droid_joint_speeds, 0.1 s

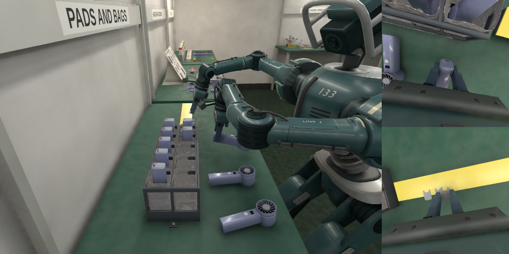R joints 121 80 -123 107 84 -69 31, 464 -428 906, 34 -2 -94, -6 -100 0, 22. L joints 88 -12 -86 81 79 -93 87, 387 -157 899, 15 -1 -99, -9 -100 0, 29. Torso joints 320. Base. Camera 541 641 1351, -6 -89 -45, -100 7 -2

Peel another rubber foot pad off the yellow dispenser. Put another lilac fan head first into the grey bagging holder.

[0.06, -0.22, 0.13, 0.14, 0.11, -0.19, 0.18, 0.86, 0.37, 0.24, 0.04, 0.61, -0.28, -0.11, 0.37, 0.82, 0.017, 0.000, 0.000, 0.00]
